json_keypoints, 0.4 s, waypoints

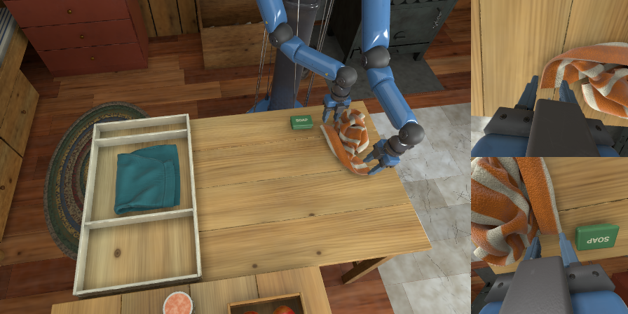R 381 205 67, 6 -1 -100, 34 -94 2, 39. L 581 369 53, 4 -26 -97, -95 -32 5, 45. Base. Camera 1287 -20 1107, -52 -11 -85, -20 98 0
{"right": {"points": [373.9, 205.1, 186.6, 370.9, 232.2, 66.1, 391.0, 176.8, 67.6]}, "left": {"points": [576.4, 400.0, 168.8, 550.1, 358.5, 54.6, 611.2, 379.2, 51.3]}, "base": [0.0, 0.0, 0.000]}

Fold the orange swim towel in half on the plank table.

{"right": {"points": [373.9, 211.2, 148.8, 368.8, 236.9, 28.0, 389.0, 181.5, 29.8]}, "left": {"points": [577.9, 400.2, 140.9, 550.9, 358.2, 27.1, 612.0, 378.8, 23.3]}}
